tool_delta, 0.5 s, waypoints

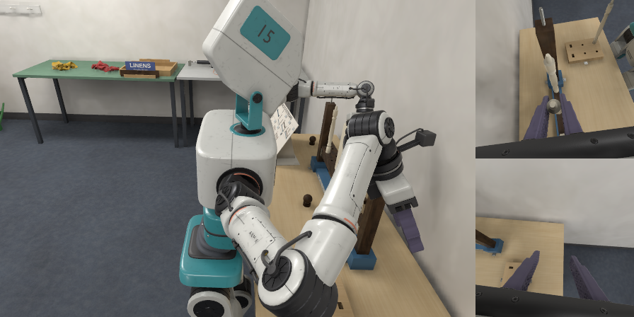R 366 440 488, 50 87 -5, -9 0 -100, 65. L 510 574 1068, -1 86 -50, -100 0 1, 22. Base. Camera 958, 1 49 87, 100 -3 0

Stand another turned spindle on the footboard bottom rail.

R500500500 L494500511500500500479 B500500500
